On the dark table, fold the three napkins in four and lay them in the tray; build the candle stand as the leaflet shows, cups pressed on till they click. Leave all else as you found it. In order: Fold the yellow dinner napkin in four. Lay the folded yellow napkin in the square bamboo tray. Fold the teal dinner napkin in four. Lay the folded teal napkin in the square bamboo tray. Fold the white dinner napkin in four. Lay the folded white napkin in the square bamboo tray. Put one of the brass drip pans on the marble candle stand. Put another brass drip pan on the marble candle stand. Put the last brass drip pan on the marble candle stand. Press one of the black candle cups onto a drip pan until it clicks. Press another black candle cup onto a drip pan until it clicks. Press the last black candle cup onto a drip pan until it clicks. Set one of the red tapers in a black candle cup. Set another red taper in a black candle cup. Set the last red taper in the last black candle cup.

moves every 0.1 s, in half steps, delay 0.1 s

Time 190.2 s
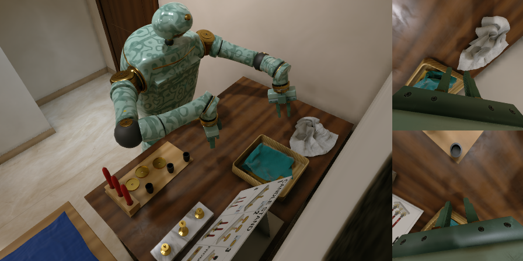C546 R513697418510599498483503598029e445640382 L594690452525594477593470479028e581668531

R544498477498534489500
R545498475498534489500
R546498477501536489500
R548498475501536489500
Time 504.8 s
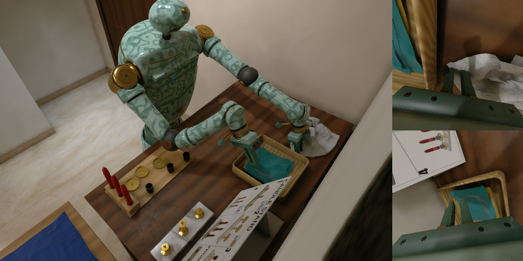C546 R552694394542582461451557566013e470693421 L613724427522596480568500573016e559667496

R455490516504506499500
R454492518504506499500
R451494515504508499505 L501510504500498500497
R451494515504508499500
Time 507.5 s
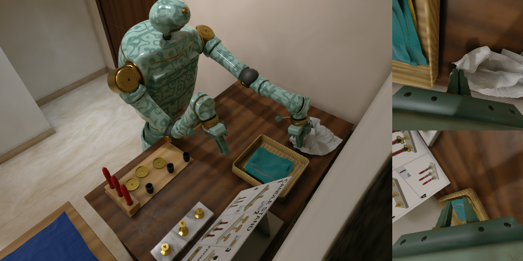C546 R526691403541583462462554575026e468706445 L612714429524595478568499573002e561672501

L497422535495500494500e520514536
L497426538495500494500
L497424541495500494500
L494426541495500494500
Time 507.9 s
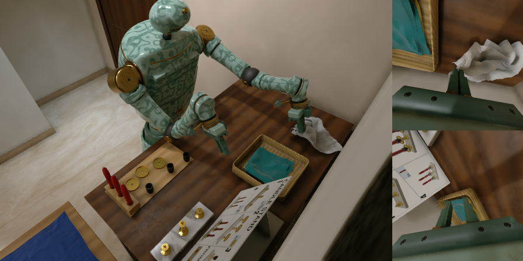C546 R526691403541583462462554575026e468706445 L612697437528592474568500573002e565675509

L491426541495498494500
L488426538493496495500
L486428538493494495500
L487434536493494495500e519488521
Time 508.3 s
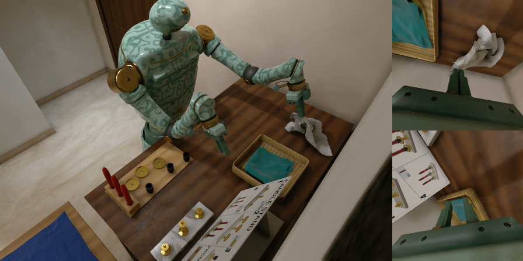C546 R526691403541583462462554575026e468706445 L610682445533590470567501575002e567676513

L489448529e523482525
L492466521497498500500e519482521
Le509490513
L497494503
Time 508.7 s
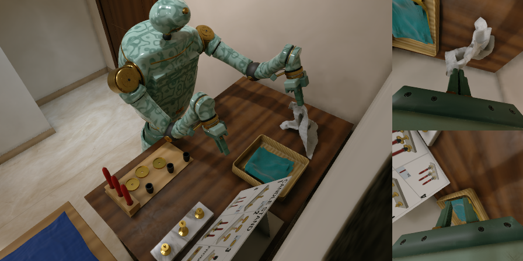C546 R526691403541583462462554575026e468706446 L608672451535588468565502576002e571674518

hold
hold
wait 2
R499494501e499496499 L499492501e507486510
R499480501e494482497 L499478501499500499500e516458529
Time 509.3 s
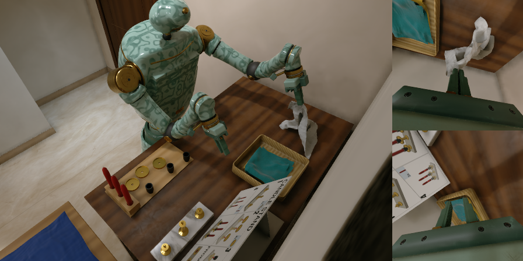C546 R526691403541583462462554575026e468706445 L607672451535588468565502576002e571673519

R499462501499500499500e489464494 L497460503e517430539
R497448503e490452495 L496446504e511416536
R497442503e499444501 L497440503e506414527
R499448501e494448497 L500448500e499426520
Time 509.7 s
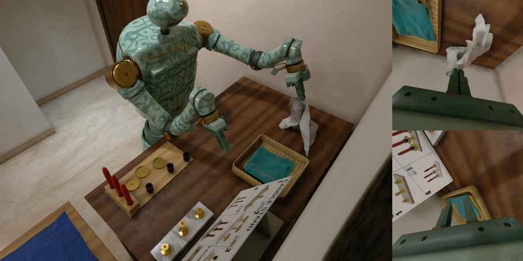C546 R526683403542582461462555575026e467699445 L607664451536588468565502576002e574659525

R500454500e489452491 L500456500e495436515
R499462499e482456486 L499462501e492444512
R500460500e484456488 L499460501e492444510
R500460500e485454489 L500460500e492444510
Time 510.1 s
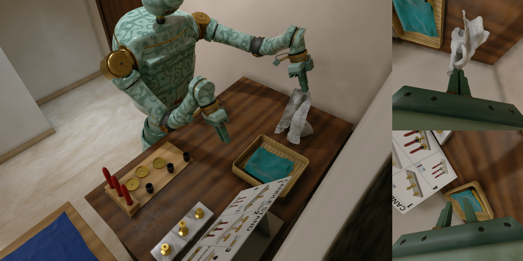C546 R525673403541582461462554575026e466687444 L607654451535588468565502576002e574644528

R500464500e481456488 L500464500e492446510
R500478500e473462482 L500476500e492454510
Re481480488 L500492500e495474507
hold
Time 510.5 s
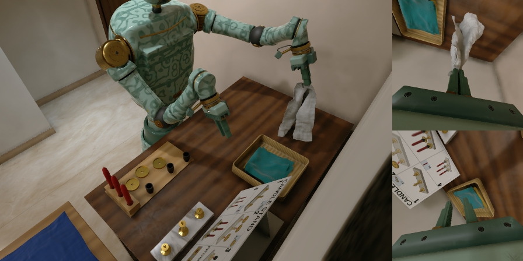C546 R526666403541582461462554575026e461678441 L607647451535588468565502576002e572633530

R500502500501500501500
hold
hold
hold
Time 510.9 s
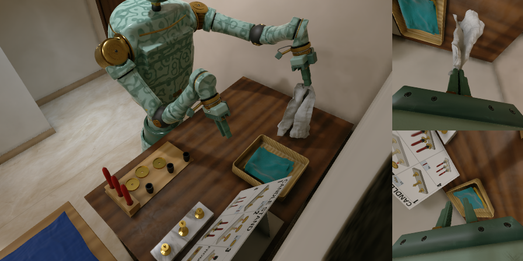C546 R526666403541583462462554575026e461678441 L608648451535588468565502576002e572632531

hold
L500498500
hold
hold
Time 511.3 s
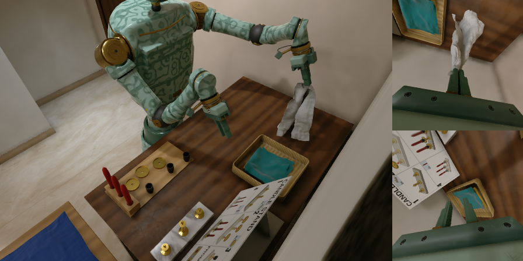C546 R526666403541583462462554575026e461678441 L608647451535588468565502576002e572632531

hold
hold
hold
hold
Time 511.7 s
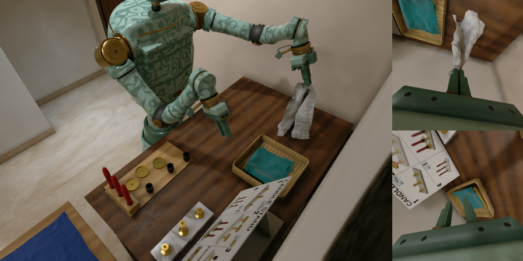C546 R526666403541583462462554575026e461678441 L608647451535588468565502576002e572632531

hold
hold
hold
hold
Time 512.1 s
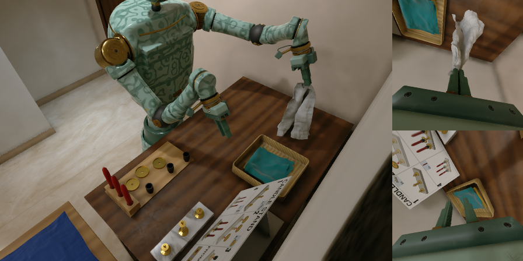C546 R526666403541583462462554575026e461677441 L607647451535588468565502576002e572632531

hold
hold
hold
hold
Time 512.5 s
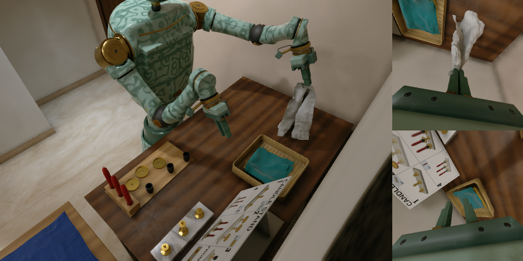C546 R526666403541583462462554575026e461677441 L607647451535588468565502576002e572632531

hold
hold
hold
hold
R499498501504500496500 L496488501
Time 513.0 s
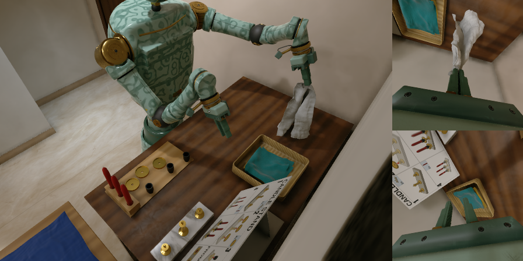C546 R526666403541583462462554575026e461677441 L607647451535588468565502576002e572632531

R497496503510500493500 L493474501500498500500
R495496507517498489500 L486456502497498500500
R494496511525496486500e515498522 L479442503497498500500
R492494515531496483500e516498526 L473434506497496500500
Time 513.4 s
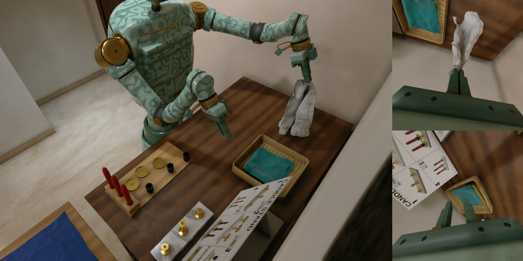C546 R525666403545583468464550579026e462678443 L606642451536588467564502577002e572629531

R489492518532498482500e509498516 L469432504496496498500
R486490521532498482500e462510456 L464434505
R482492525531496483500e435518426 L462438505497498500500
R476496527532496484500e437518443 L460442504497498500500
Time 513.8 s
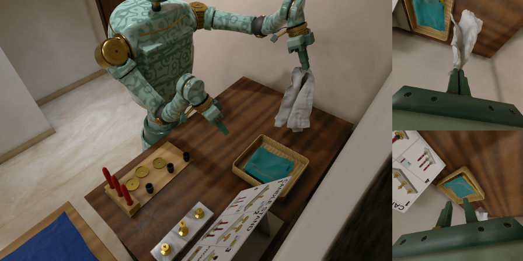C546 R524664407557582489467535588026e461678443 L600628452537586466563504578002e573621530

R476496530533496483500e445516466 L460448507497496500500
R476494533533494483500e447516478 L457450509494494500500
R476494533532496482500e448518488 L453452508494492503500
R473494533532496482500e448520496 L449456506494490503500
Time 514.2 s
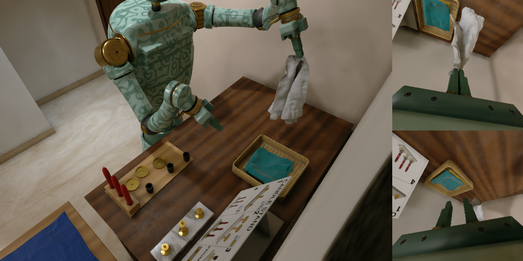C546 R519664414566574510467517593026e448682434 L591617453539585465560506580002e573613531

R474494534532496482500e451522509 L446458509494490503500
R480494546522500480500e471530545 L441460510493490504500
R485498557514508479500e490536587 L439462510494490505500
R494500573510510478500e500532619 L437466511494490505500
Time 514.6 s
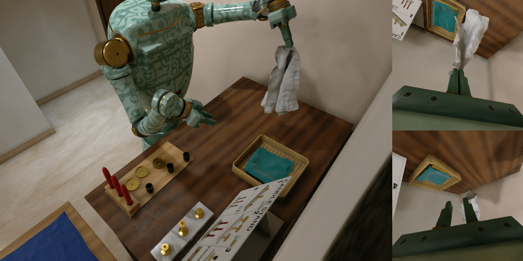C546 R513663422576560526467501594026e439687438 L579608455540584464554511584002e572603533

R501500581507510480500e488526617 L439470510494490503500
R501500564505508485500e475518580 L453480508494492503500
R500500541502506490500e473512544 L469488504
R500500521502502496500e482506519 L486496499
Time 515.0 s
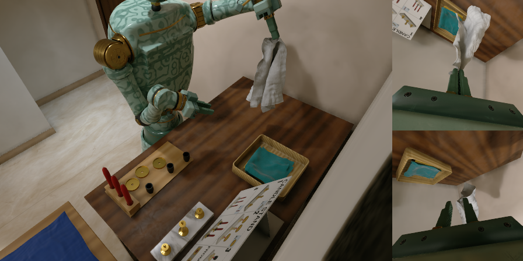C546 R513662437585547523474500597026e436693460 L567602457541584463547515587002e570593534

hold
hold
hold
hold
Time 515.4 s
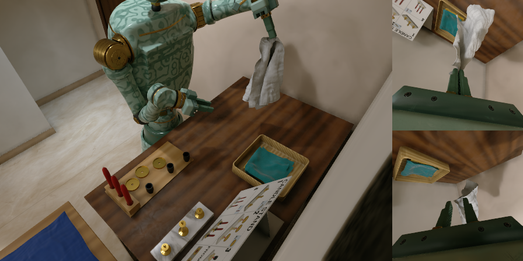C546 R513663440587545522475500597026e434694463 L565601457540584463547516587002e570592534

hold
hold
L499498501
hold
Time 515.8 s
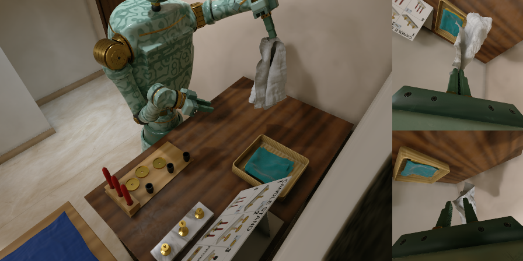C546 R513663440587545522475500597026e434694463 L565601457540584463547516587002e570592534

hold
hold
hold
hold
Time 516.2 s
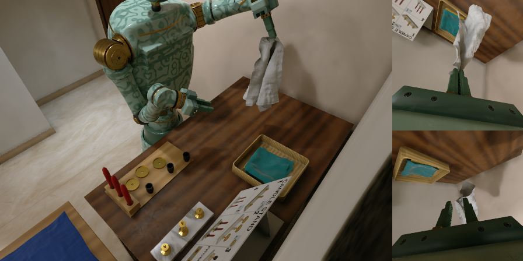C546 R513663439586545522475500597026e434694462 L565601457540584463547516587002e570592534

hold
hold
hold
hold
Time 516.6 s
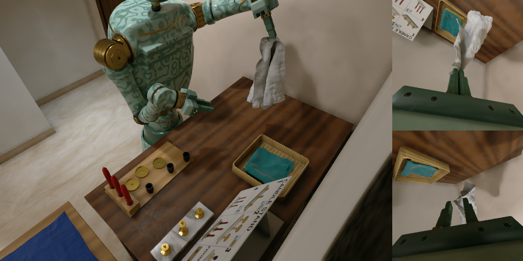C546 R513663439586545522475500597026e434694462 L565601457540584463547516587002e570592534

hold
hold
hold
hold
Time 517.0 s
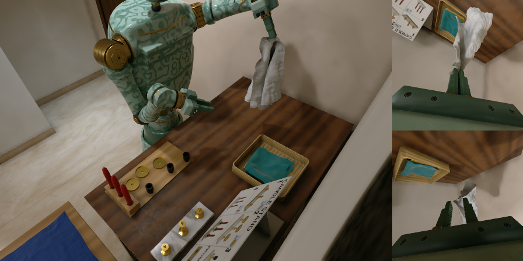C546 R513663439586545522475500597026e434694462 L565601457540584463547516587002e570592534

hold
hold
hold
hold
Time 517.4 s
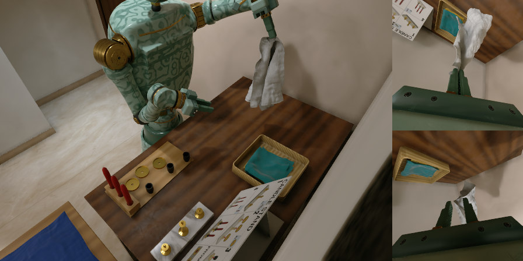C546 R513663439586545522475500597026e434694462 L565601457540584463547516587002e570592534

hold
hold
hold
hold
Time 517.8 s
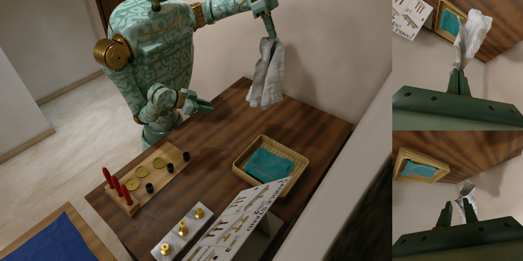C546 R513663439586545522475500597026e434694462 L565601457540584463547516587002e570592534

hold
hold
hold
hold
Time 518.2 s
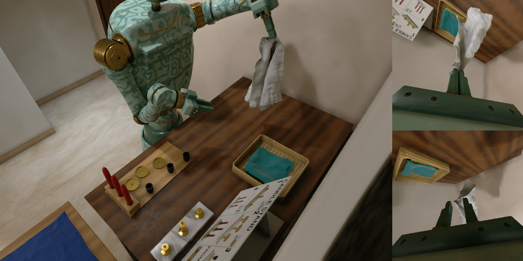C546 R513663439586545522475500597026e434694462 L565601457540584463547516587002e570592534

hold
hold
hold
hold
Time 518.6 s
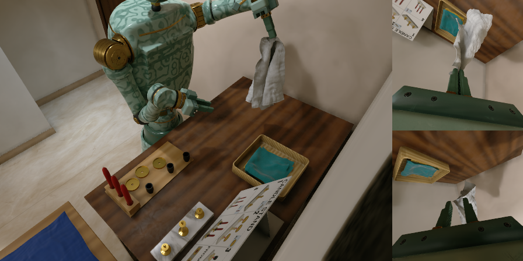C546 R513663439586545522475500597026e434694462 L565601457540584463547516587002e570592534

hold
hold
hold
hold
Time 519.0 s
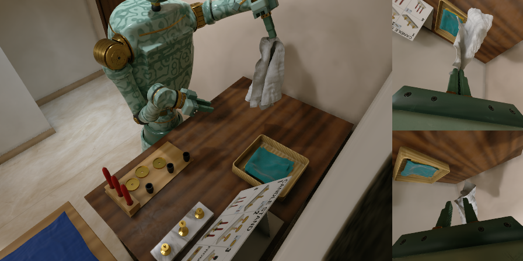C546 R513663439586545522475500597026e434694462 L565601457540584463547516587002e570592534

hold
hold
hold
hold
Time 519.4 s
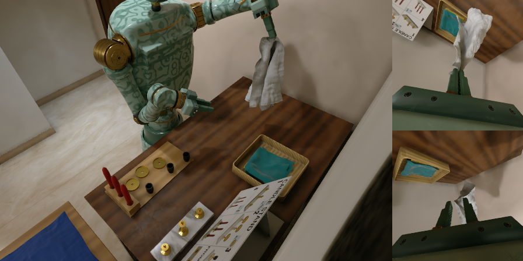C546 R513663439586545522475500597026e434694462 L565601457540584463547516587002e570592534

hold
R511496498500498500500
R526490493501496499503
R546486488500492497500
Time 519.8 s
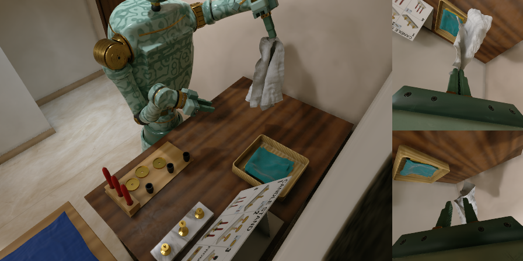C546 R515662439586545523474500597026e435694462 L565601457540584463547516587002e570592534

R561484487500488497500e554480470
R571484489502486496500e562476476
R573488493502486496500e552476471
R572492499500486497500e540478466
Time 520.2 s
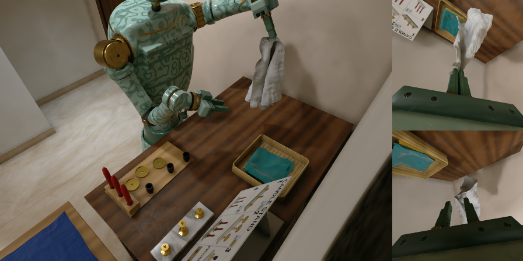C546 R528659437585543532465500594029e445690455 L565601457540584463547516587002e570592534

R572494502500486497500e532478460
R568500506502488496500e531478475
R561506507502488496500
R545510511500490497500
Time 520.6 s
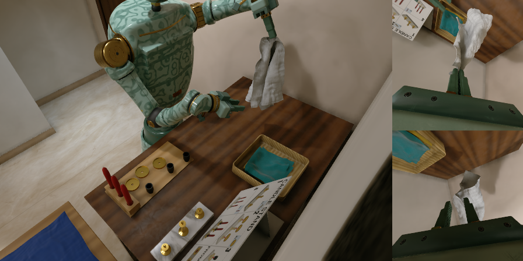C546 R543659437582541541456500590029e453685448 L565601457540584463547516587002e570592534

R528510510500494497500e510492496
R513506505e500498494
hold
hold
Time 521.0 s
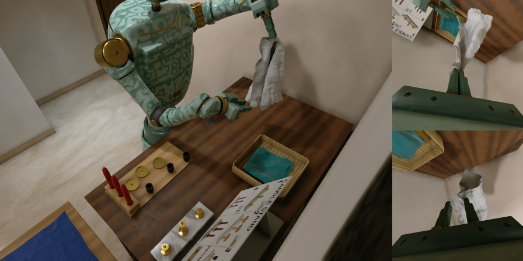C546 R549661438580540544452500588029e457683447 L565601457540584463547516587002e570592534

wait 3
R499498501
hold
hold
R503502503
R508506506
R516510512e501500499
